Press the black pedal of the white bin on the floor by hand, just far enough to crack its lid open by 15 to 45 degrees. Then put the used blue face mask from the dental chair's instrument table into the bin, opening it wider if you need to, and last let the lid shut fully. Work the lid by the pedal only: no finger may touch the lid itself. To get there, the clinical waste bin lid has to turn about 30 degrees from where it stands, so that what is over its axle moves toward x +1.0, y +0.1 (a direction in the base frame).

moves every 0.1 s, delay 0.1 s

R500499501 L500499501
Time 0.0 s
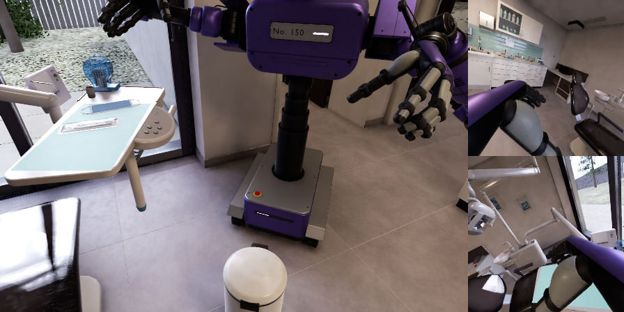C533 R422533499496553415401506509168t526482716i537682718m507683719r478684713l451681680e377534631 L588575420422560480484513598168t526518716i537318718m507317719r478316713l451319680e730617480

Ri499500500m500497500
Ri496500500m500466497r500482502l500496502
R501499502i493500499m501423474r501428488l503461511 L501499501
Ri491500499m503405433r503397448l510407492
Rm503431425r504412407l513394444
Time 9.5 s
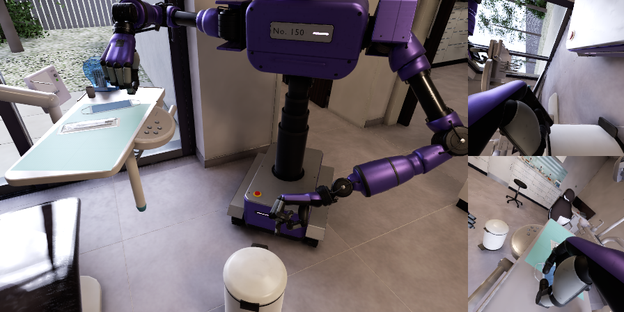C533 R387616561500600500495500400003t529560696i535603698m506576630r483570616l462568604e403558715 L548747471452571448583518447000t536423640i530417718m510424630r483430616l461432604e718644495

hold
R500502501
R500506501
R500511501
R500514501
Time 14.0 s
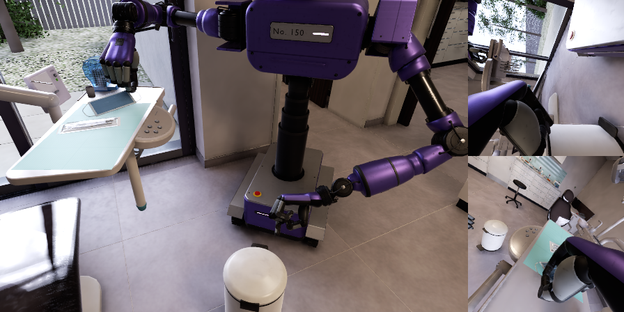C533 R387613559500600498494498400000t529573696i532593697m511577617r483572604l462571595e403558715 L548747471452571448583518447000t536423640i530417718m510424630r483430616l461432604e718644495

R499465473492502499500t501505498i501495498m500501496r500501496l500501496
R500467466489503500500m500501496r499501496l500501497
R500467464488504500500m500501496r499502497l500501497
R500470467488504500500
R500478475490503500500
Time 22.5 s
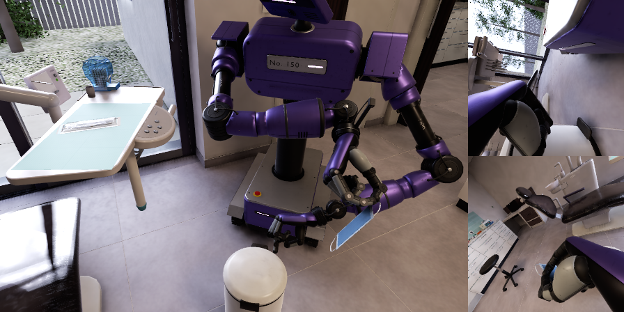C533 R601647408550543424413524457000t529574696i532591698m511576616r483573604l462571594e486625510 L548780473452572449583518447000t536423640i530417718m510424630r483430616l461432604e718676494

R501519501e498528497 L500519501e497523496
R501519501e498528496 L500519502e497523496
R500520501e497529496 L500521501e497524496
R500519501e497529496 L500520500e497524496
R500520501e498529496 L500520499e497524496
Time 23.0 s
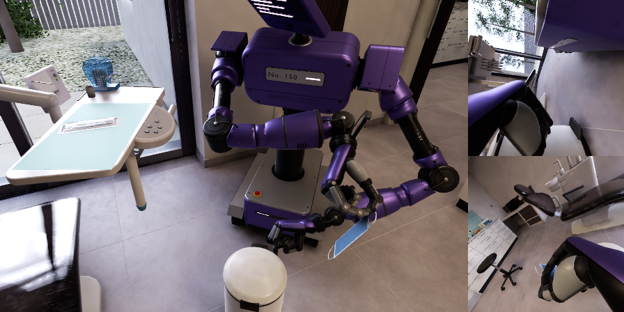C533 R601659408550543424413524457000t529574696i532591698m511576616r483573604l462571594e486641507 L548792473452572449583518447000t536423640i530417718m510424630r483430616l461432604e719690493

R501519500e498528496 L500518499e497524496
R501517501e498528496 L499517499e497523495
R501514501e498526495 L499515499e498522494
R501508501499500500500e498520495 L500510498e498518494
Re498511497 L500504498499500501500e498510495
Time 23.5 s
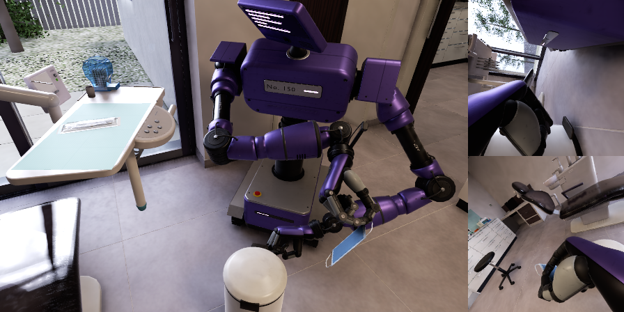C533 R601667408550543424413524457000t529574696i532591698m511576616r483573604l462571594e486651505 L548800472452572449583518447000t536423640i530417718m510424630r483430616l461432604e719700492

L499498498
hold
R500501501
hold
hold
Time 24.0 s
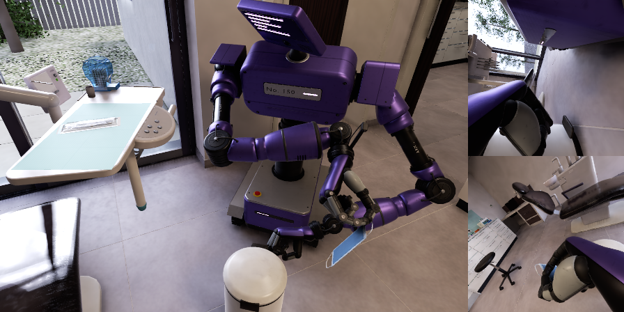C533 R601667408550542424413524456000t529574696i532591698m511576616r483573604l462571594e486653504 L548800471451571449583519447000t536423640i530417718m510424630r483430616l461432604e720702492

L495503498
L489509493
L481516486
L475522481
L475526481
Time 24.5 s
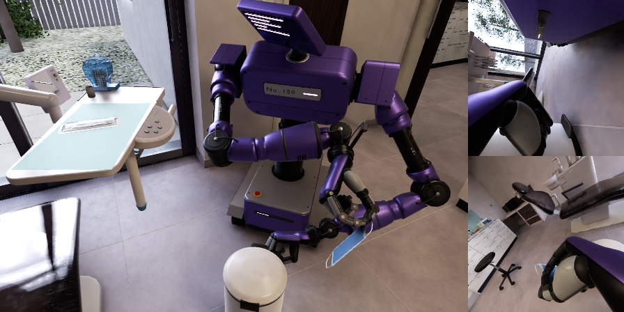C533 R601667408550542424413524456000t529574696i532591698m511576616r483573604l462571594e486653504 L540807466451570448583519447000t536423640i530417718m510424630r483430616l461432604e711706489

L479528484500499499500
L488527489
L495525494
L500521497
L501516499
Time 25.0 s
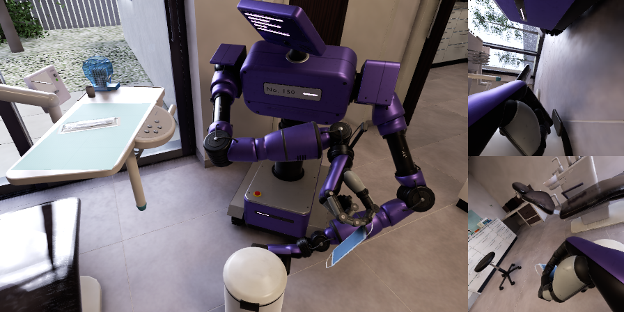C533 R601667408550542424413524456000t529574696i532591698m511576616r483573604l462571594e486653504 L534820461452571448583518448000t536423640i530417718m510424630r483430616l461432604e700711489

L500511500
L501509501
L502512501i500501500
L502515501500500499500
L502514501i500499500
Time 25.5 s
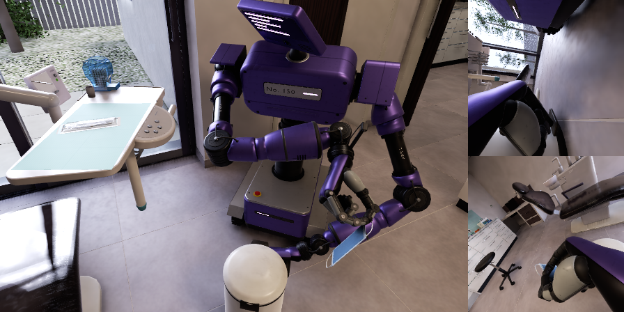C533 R601667408550542424413524456000t529574696i532591698m511576616r483573604l462571594e486653504 L533824460451570448583519448000t536423640i530418717m510424630r483430616l461432604e698714492

R500499500 L502512501i500497501
hold
Li499496502
hold
L501505501i499496501
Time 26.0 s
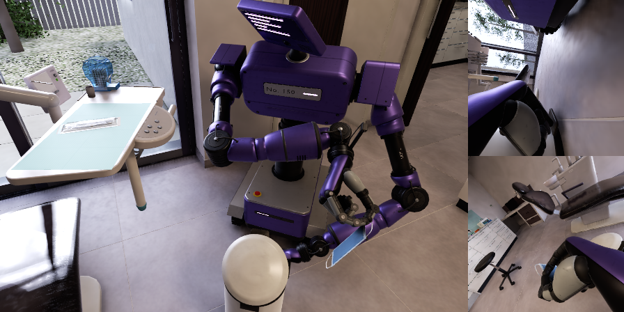C533 R601667408550542424413524456000t529574696i532591698m511576616r483573604l462571594e486653504 L534826460451570448583519447000t536423641i530417718m510424630r483430616l461432604e697715493

hold
hold
Li499495502
hold
hold
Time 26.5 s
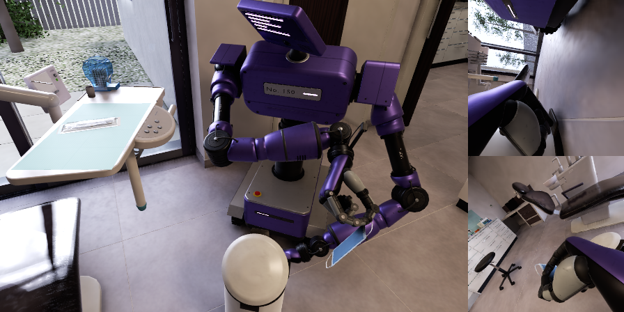C533 R601667408550542424413524456000t529574696i532591698m511576616r483573604l462571594e486653504 L534826460451570448583519447000t536423641i530417718m510424630r483430616l461432604e697715493

R500500501
R499505502500502499500 Li500499501
R497512504500504497500
R495522506500507494500
R493528507501510492500 Li500497501
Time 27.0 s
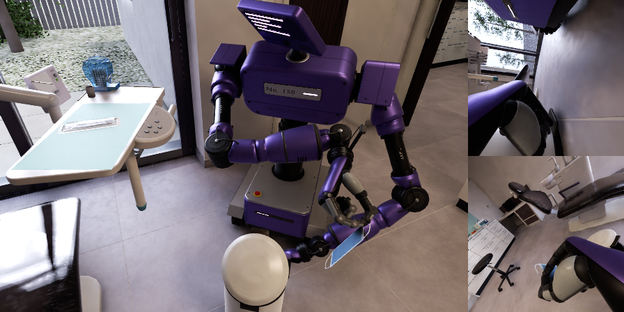C533 R600671409548541422412527460000t529574696i532591698m511576616r483573604l462571594e486656505 L534826460451570448583519447000t536423640i530416718m510424630r483430616l461432604e697715493

R493531507501511492500e513548522
R492531508501511492500e518559530 L501505501
R492532508501511492500e521563536
R491533509500512492500e524561540 L500507501
R489532510499513492500e525557543 L500509501
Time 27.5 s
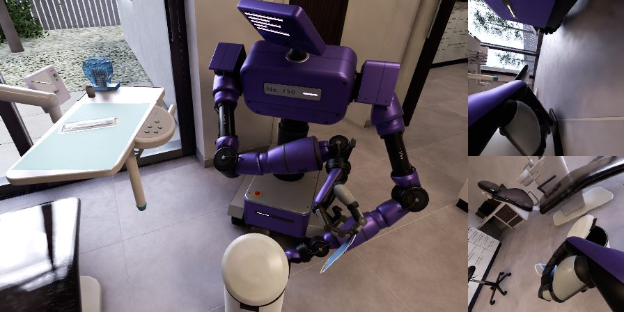C533 R595689412538537415412542479000t529574696i532591698m511576616r483573604l462571594e497686520 L534827460451570448583519447000t536423640i530416718m510424630r483430616l461432604e697715493

R483528512498513493500e521551543 L500510501i499497501
R472521513497512496500e509540536 L501511501
R462510515496511500500e494529527 L501511501
R455500517495510503500e481518516 L501510501
R451496517495509505500e473511510
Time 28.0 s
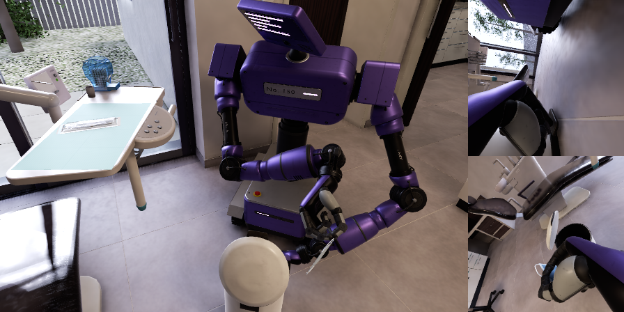C533 R581697419525532409412546493000t529574696i532591698m511576616r483573604l462571594e501702534 L534829460451570448583519447000t536423640i530417718m510424630r483430616l461432604e696716494

R449494516495509506500e470507507 L500506502
R450493516495509506500e470505506
R450493516495509505500e470504506
R449493515495509505500e470504507
R449493515495509506500e475510515
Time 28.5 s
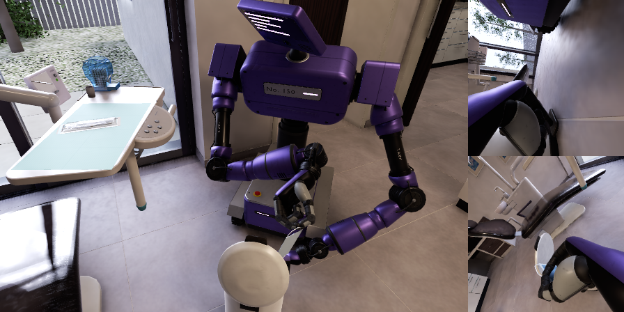C533 R553694429510526404407538501000t529574696i532591698m511576616r483573604l462571594e484706539 L533830460451570448583519447000t536423640i530416718m510424630r483430616l461432604e695717495

R453496515496509506500e485520526
R460504513496508505500e494527535
R470514510496507503500e502530541
R480526506496506502500e510531545
R490534504e517531548
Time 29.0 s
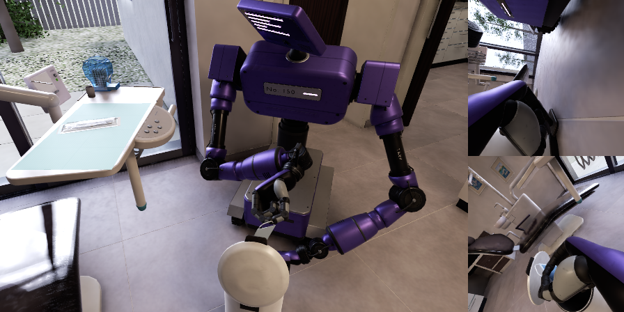C533 R531698435499523403405531508000t529574696i532591698m511576616r483573604l462571594e477719558 L533830460451570448583518447000t536423640i530416718m510424630r483430616l461432604e695717495

R494539504e520529549
R496540504e521525549
R496540503e522522548
R496540503e519517542
R496539504
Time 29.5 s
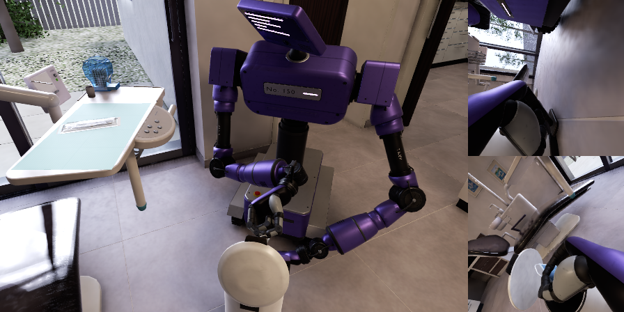C533 R529716436497521402405530510000t529574696i532591698m511576617r483573604l462571594e486730578 L533830460451570448583519447000t536423640i530416718m510424630r483430616l461432604e695717495

R497533504
R498524503 L501504501
R499513501t500502499i500498499
R499505500t500501500i500499500l501500500
Rt500499500i500501500l500500501
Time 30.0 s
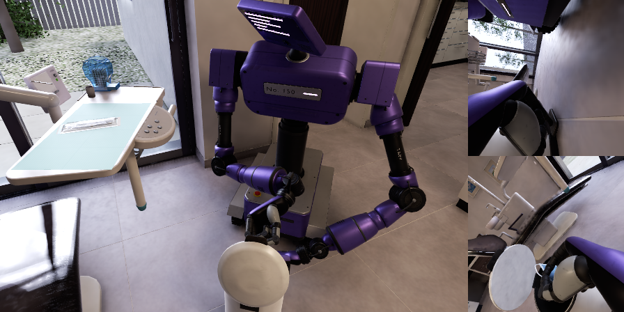C533 R527729437496519402405530510000t529574696i532591698m511576617r483573604l462571594e488734588 L534830460451570448583519447000t536423640i530416718m510424630r483430616l461432604e695716495

R500500501t500497500i500503500l499500500
Rt500495500i499504500l500500499 Li500498501
Rt500492500i499507500m500500502r500499502l501500501
Rt500485500i498514500m500500504r500498505l501500503
Rt500479499i497521500m499502506r500498508l500501505 Li500499500
